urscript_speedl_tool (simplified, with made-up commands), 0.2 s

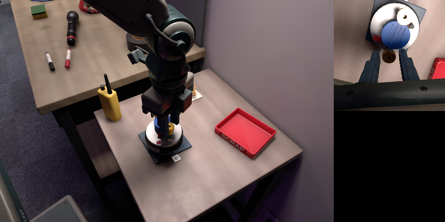R -4 411 348, 0 100 0, 60 0 80, 29. Base. Camera 511, -2 73 69, 100 2 0

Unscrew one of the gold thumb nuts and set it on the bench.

speedl(in_tool([0.003, 0.001, -0.001, -0.02, -0.02, 2.06]), a=5)
rq_move(187)
set_base([0.000, 0.000, 0.00])
